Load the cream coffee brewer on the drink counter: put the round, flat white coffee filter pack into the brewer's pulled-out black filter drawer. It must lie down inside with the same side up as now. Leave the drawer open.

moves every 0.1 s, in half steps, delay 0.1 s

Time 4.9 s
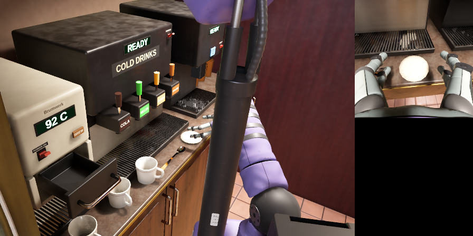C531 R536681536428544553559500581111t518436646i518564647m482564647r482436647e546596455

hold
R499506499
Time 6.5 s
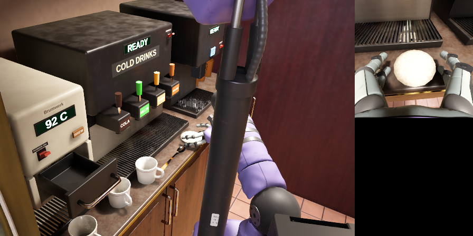C531 R530695540427544553558500581108t518438646i518562647m482563646r482437646e544608459

Rt500506501i500492502m500490502r500510502
Rt500510501i500482501m500480502r500520502
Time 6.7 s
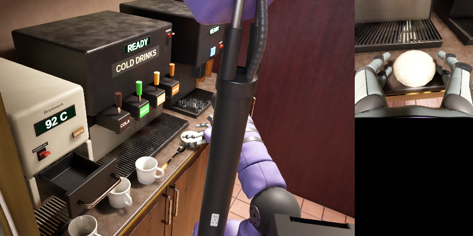C531 R530695540427544553558500581099t518444647i518559647m482560647r482440647e544608459

Rt500518500i500470500m500469500r500531500
Rt500516500i500474499m500471499r500529499
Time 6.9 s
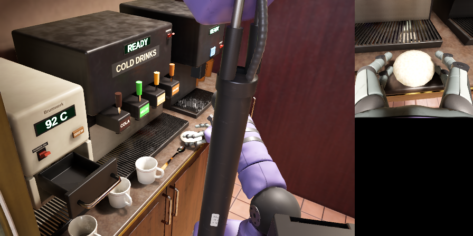C531 R530695540427544553558500581083t518450647i518548648m482556648r482444648e544608459

Rt500513499i500482498m500470498r500530498
Rt500505500i500494499m500473499r500528499
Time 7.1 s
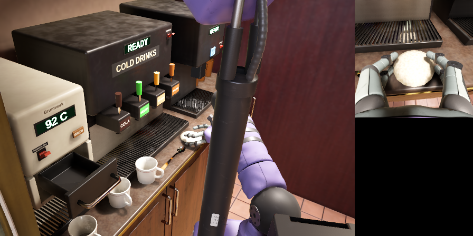C531 R530695540427543553558500581054t518461647i518531648m482554648r482445647e544608459

Rt500486499i500522499m500497499r500503499
Rr500504499
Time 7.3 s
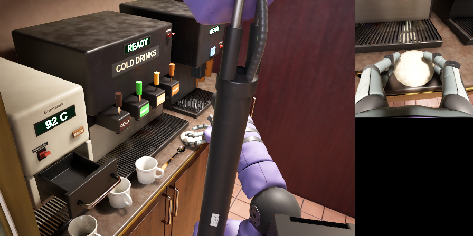C531 R530695540427543553558500581048t518464647i518528647m482554647r482446647e544608459

Rm500496499
Rm500494499r500506499
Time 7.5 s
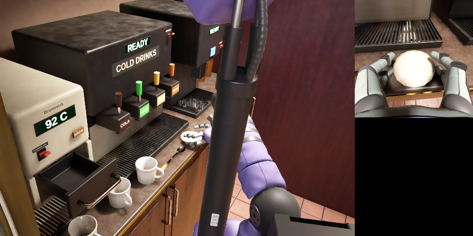C531 R530695540427543553558500581079t518451647i518546647m482556646r482445646e544608459

Ri500503500m500493500r500507500
R501496499497500497500m500492500
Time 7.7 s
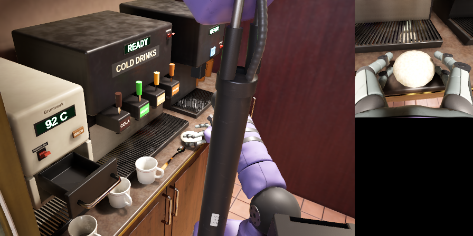C531 R530695540427543553558500581086t518449646i518551646m482556646r482445646e544608459

R501486499494500492500m500491500r500508500
R499474499490500487500m500490501r500509501
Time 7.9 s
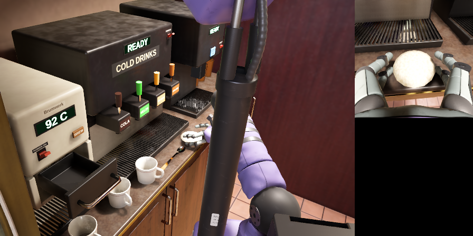C531 R530695540428545552558500581087t518449646i518551647m482556645r482445646e544607459

R497468500487500482500m500490501r500510501
R499464501484500476500m500489501r500511501
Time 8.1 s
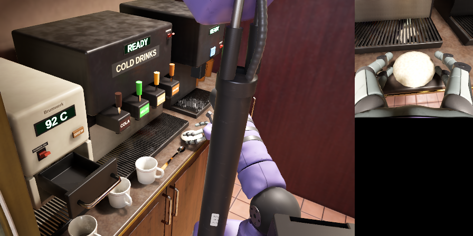C531 R530692540430552550558500581087t518449646i518551647m482555645r482444645e542604457

R499464501481500473500
R500468500481500476500m500488501r500512501
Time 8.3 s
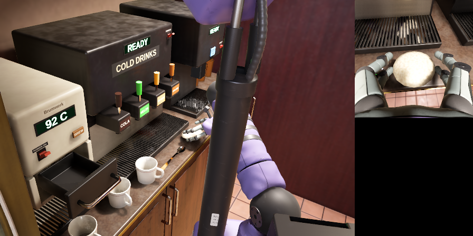C531 R530688540436561546558500581087t518449646i518551647m482555646r482445646e539599455

R501474499486500480500m500487501r500513501
R501482499490500485500
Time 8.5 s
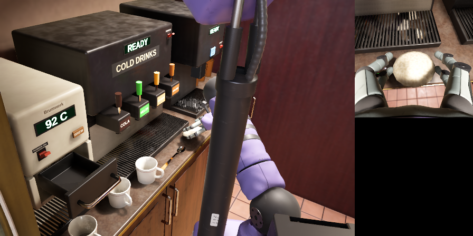C531 R530685540441569542558500581087t518449646i518551647m482555646r482445646e536596452

R500490500493500490500m500486501r500514501
R501496501m500485501r500515501
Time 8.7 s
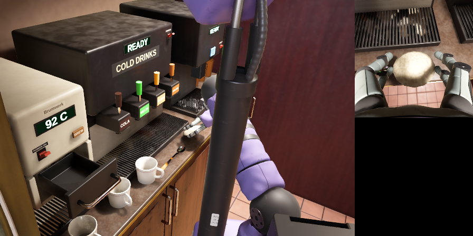C531 R530684540445573540558500581087t518449646i518551647m482555646r482445646e534595451

hold
Rm500484501r500516501
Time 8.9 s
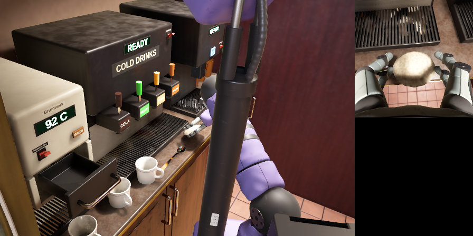C531 R531684540446574539558500581087t518449646i518551647m482555646r482445646e534595451

Rr500517501
Rm500483501
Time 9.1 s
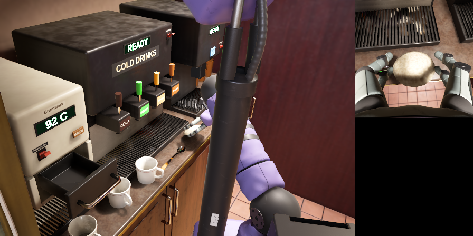C531 R531683540446574539558500581087t518449646i518551647m482555646r482445646e534595451

Rm500482501r500518501e513490499
R499500499e533478498
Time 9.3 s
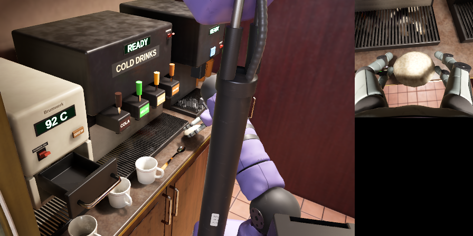C531 R531684540446574539558500581087t518449646i518551647m482555646r482445646e534595451

Rm500481501r500519501e545472500
Re548474500
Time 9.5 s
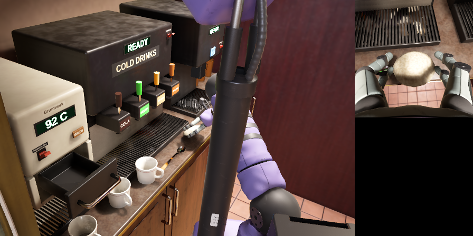C531 R530684540446574539558500581087t518449646i518551647m482555646r482445646e537592451

Rm500480501r500520501e548478500
Re548482500
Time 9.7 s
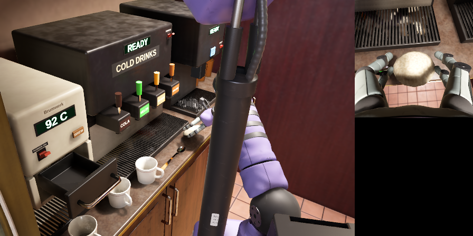C531 R530684540446574539558500581087t518448646i518551647m482555647r482445647e543589451

Rm500479500r500521500e547484498
R501494499m500478500e534486497
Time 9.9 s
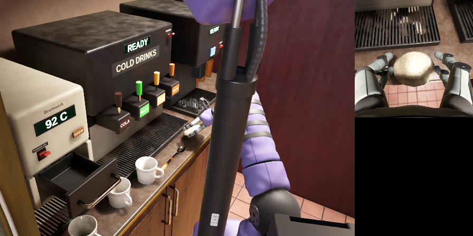C531 R530684540446574539558500581087t518448646i518551647m482555647r482446647e548587451

R503488497499500499500r500522500e514486494
R504478490497500497500
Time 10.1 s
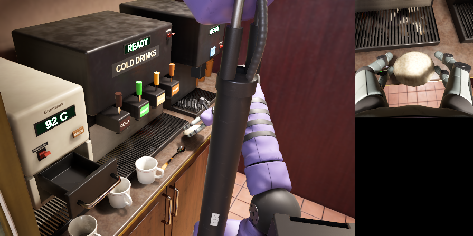C531 R531683540446574539559500581087t518448646i518551647m482554647r482446647e552586450

R504464484496500493500m500477499r500523499
R506448477494500492500
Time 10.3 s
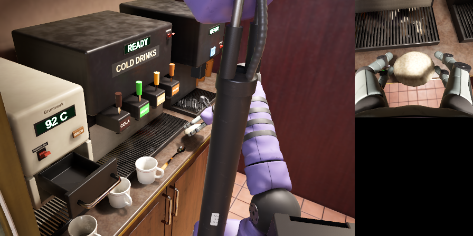C531 R531680538447576538559500581087t518448646i518551647m482554647r482446647e552584449

R505436469493500490500m500476499r500524499
R505424460491498489500
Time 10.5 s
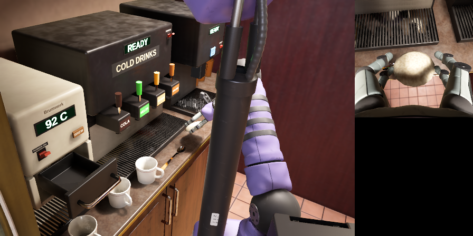C531 R532674535450578536559500581087t518448646i518551647m482554647r482446647e550580446

R501416450490498487500m500475499r500525499
R494414441490500487500
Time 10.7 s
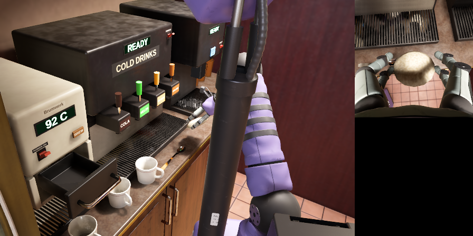C531 R532665531453582533558500581087t518448646i518551647m482554647r482446647e549574441

R488416435491500486500m500474498r500525498
R483420432493498487500r500526498
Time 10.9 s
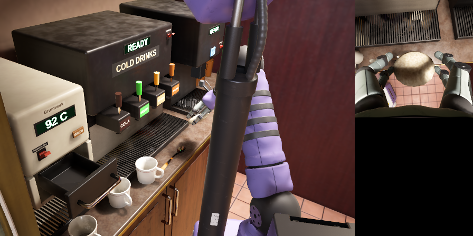C531 R532656524457585531558500581087t518448646i518551647m482554647r482446647e546567434

R478424428491498489500e480452424
R475430425490498490500m500473498r500527498
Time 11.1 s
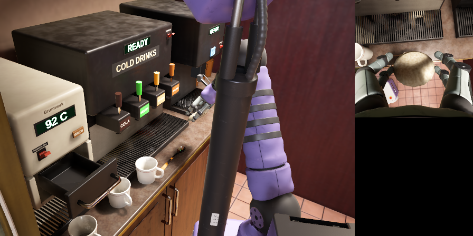C531 R530648516461588528558499582087t518448646i518551647m482554646r482446646e544560425

R470434422491498492500r500527498
R466440421494500492500r500528498
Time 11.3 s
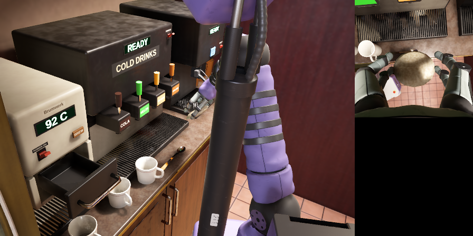C531 R527640508464590525557500582087t518448646i518551647m482554646r482446646e542555417

R460444418494500492500m500472498
R457448418494498492500
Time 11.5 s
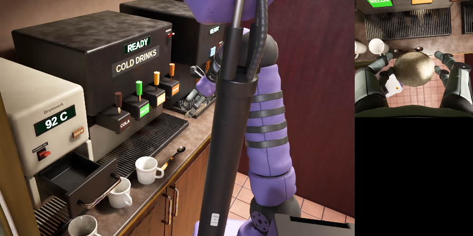C531 R523634499467591524558500582087t518448646i518551647m482554646r482446646e543551407

R456452417494498494500m500471498r500529498
R454456415494500494500m500471497
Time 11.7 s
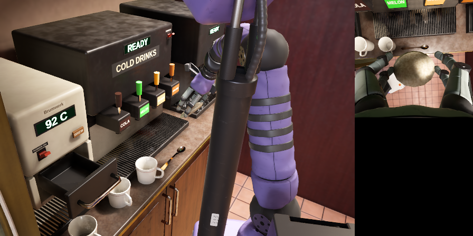C531 R518628490469593522557499582087t518448646i518551647m482554646r482446646e545547399

R450460414496500496500r500530497
R446464415497498497500m500470497
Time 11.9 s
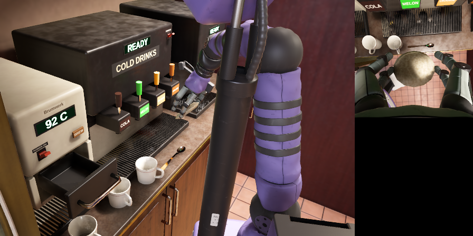C531 R513624480471593521557500582087t518448646i518551647m482554646r482446646e548544391

R444468417497498497500
R444472417497500497500r500531497
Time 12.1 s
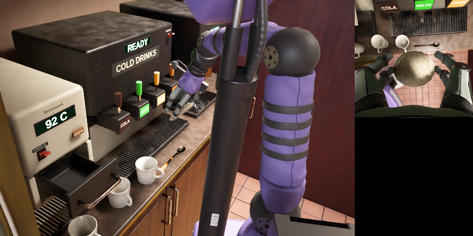C531 R507620471472594520556500583087t518448646i518551647m482554646r482446646e553543384

R441474417m500469497
R439478417m500468497
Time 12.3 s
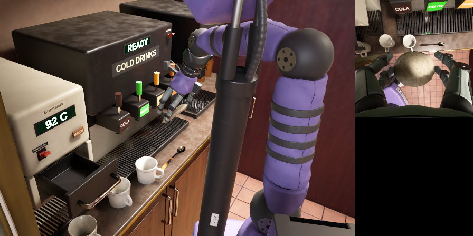C531 R501617462473594519557499582087t518448646i518551647m482554646r482446646e558542380

R436482417499498501500r500532497
R434484418
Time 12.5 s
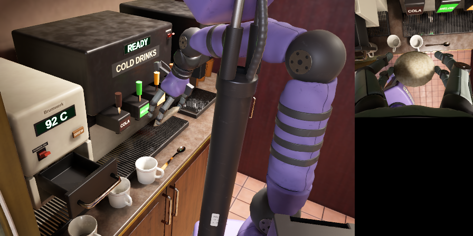C531 R494615453473594519556499583087t518448646i518551647m482554646r482446646e561541377

R433486420m500467497
R430492420500500503500r500533497
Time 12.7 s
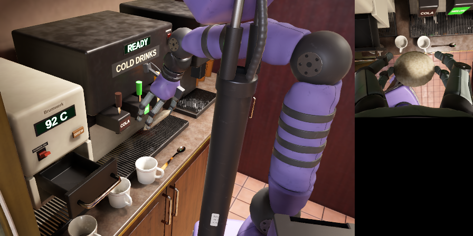C531 R486613444472594519556500583087t518448646i518551647m482554646r482446646e563541375

R429496421501498504500m500466497
R429498424503498506500
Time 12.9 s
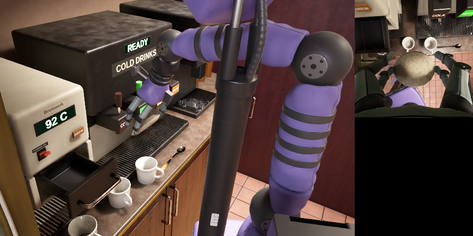C531 R478613435471594519556500583087t518448646i518551647m482554646r482446646e563541374

R426500427503500506500r500534497
R422504428503500506500m500465497
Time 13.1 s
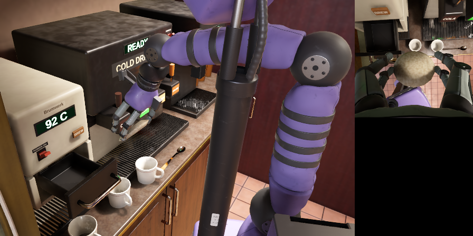C531 R470613427469593520555500583087t518448646i518551647m482554646r482446646e562541374

R420508433504498507500r500535497
R423510438506498508500m500464497
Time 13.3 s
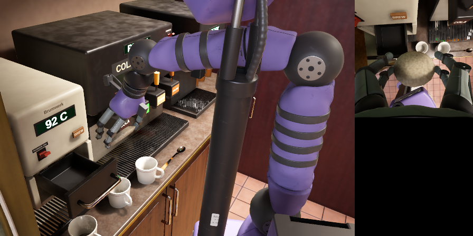C531 R461613419468592522555500583087t518448646i518551647m482554646r482446646e558541374

R432514447504500510500
R440514458503500508500r500536497
